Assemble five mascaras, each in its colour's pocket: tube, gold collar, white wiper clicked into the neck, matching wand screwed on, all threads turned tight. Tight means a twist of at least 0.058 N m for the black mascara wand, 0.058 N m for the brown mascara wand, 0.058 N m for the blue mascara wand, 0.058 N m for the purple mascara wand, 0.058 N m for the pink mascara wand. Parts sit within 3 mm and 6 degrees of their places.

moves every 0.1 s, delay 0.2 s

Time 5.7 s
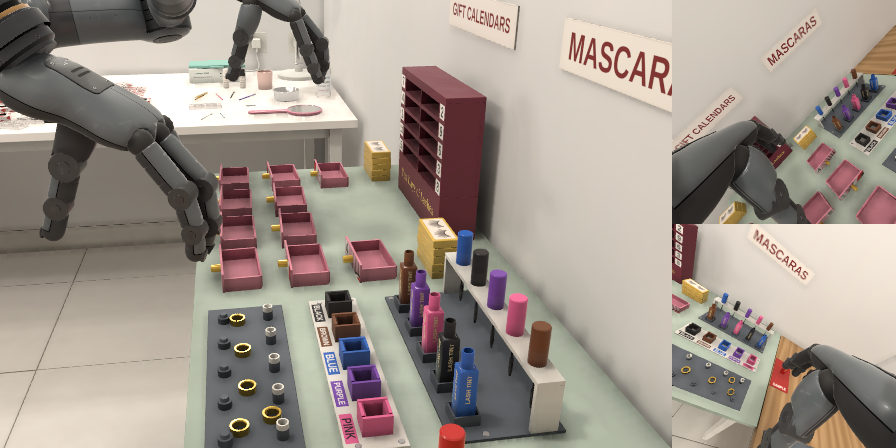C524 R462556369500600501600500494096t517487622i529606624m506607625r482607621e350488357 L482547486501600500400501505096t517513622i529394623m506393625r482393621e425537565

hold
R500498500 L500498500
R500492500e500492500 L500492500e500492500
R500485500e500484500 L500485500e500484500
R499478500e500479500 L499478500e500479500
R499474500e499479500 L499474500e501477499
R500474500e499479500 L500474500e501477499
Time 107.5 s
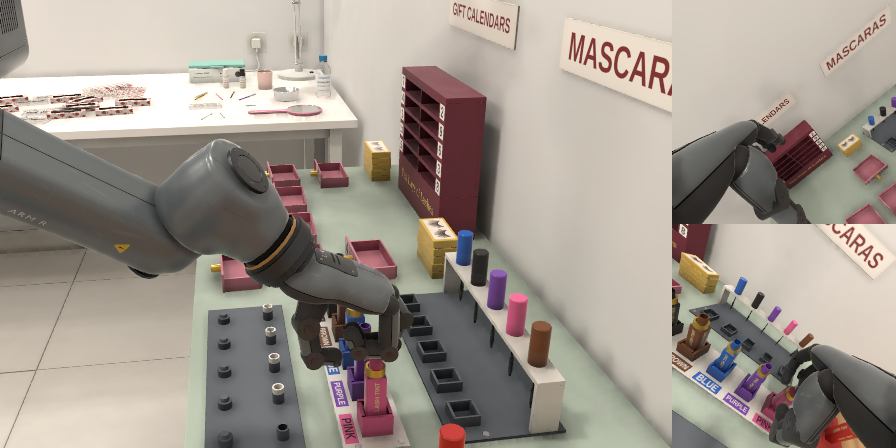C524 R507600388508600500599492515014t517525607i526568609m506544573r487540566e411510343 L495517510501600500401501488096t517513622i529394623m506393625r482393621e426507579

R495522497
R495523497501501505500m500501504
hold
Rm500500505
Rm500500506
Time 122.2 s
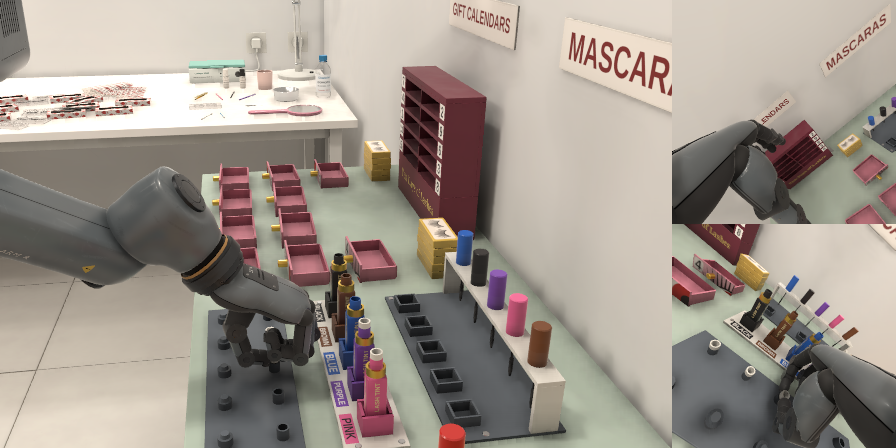C524 R486614409500600500599500515001t517533607i525556609m506544571r487540563e410521344 L496517510501600500401501488096t517513622i529394623m506393625r482393621e427507578

R510474501
R518465503
R525459505
R532465506
R537477508
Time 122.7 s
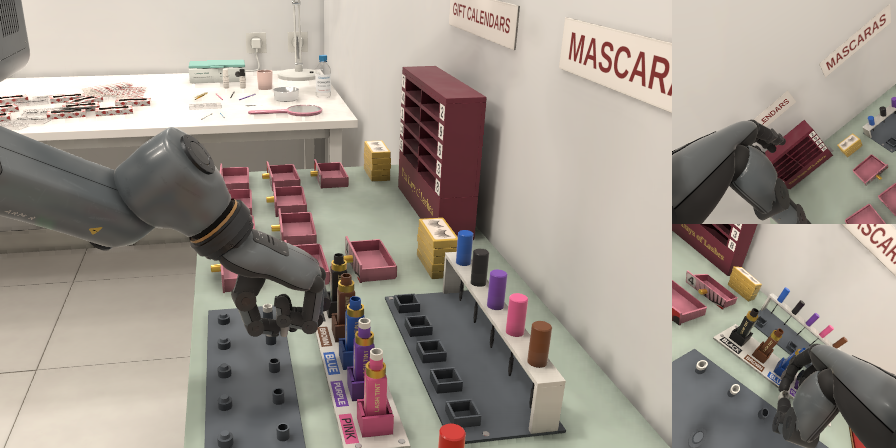C524 R491601409500600500599500515001t518533608i525556609m506544570r487541562e413513344 L496517510501600500401501488096t517513622i529394623m506393625r482393621e427507578

R534493507
R525506505
R514508502
hold
hold
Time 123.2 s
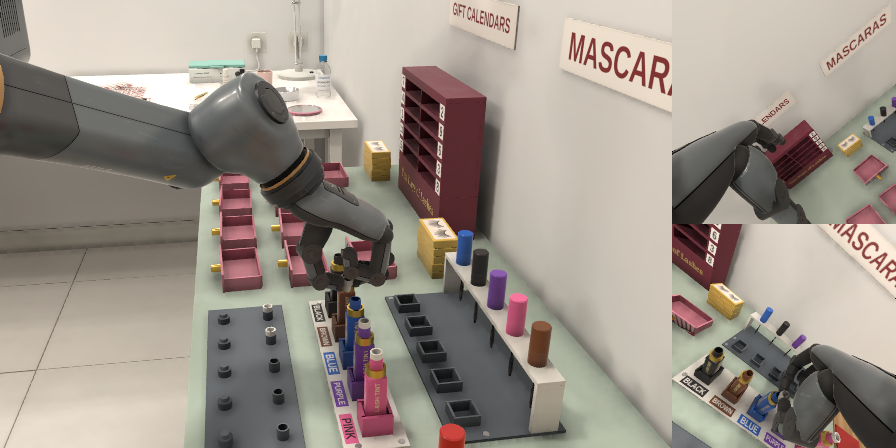C524 R507595413499600500599501515001t518533608i525556609m506544570r487541562e421518348 L496517510501600500401501488096t517513622i529394623m506393625r482393621e427507578

hold
R500501500
R500502500
R500504500e502499501
R500505500
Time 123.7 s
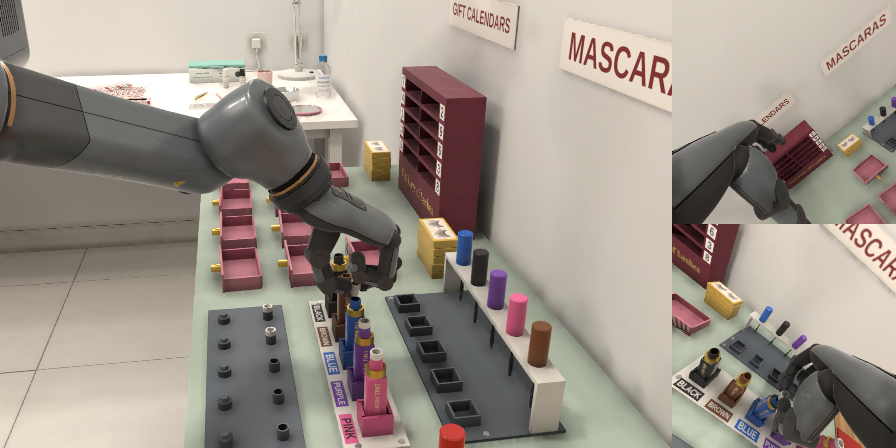C524 R508595413500600500599500515001t518533608i525556609m506544570r487541562e421518348 L496517510501600500401501488096t517513622i529394623m506393625r482393621e427507578

R500504500
R499504501
hold
hold
hold
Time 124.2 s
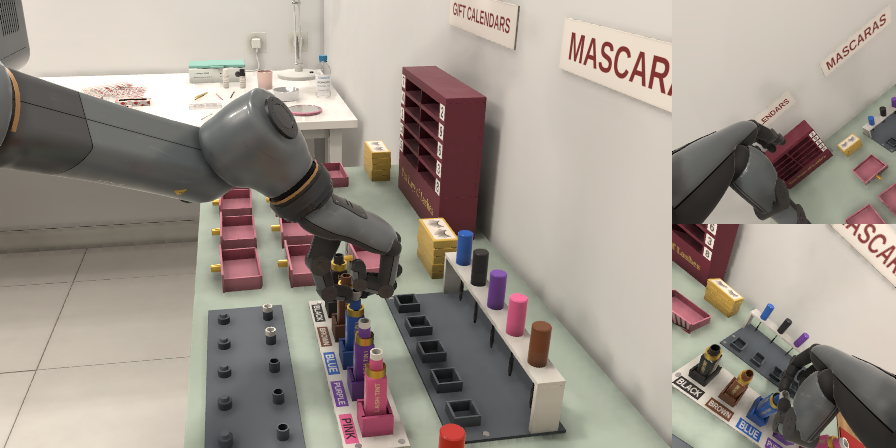C524 R508597413500600500599500515001t517533608i525556609m506544570r487541562e422519348 L496517510501600500401501488096t517513622i529394623m506393625r482393621e427507578

Rt500501500i500498499
Rt500500499i500499500
Rt500499500i500501500
Rt500498500i500502500
Rt500498500i500503500
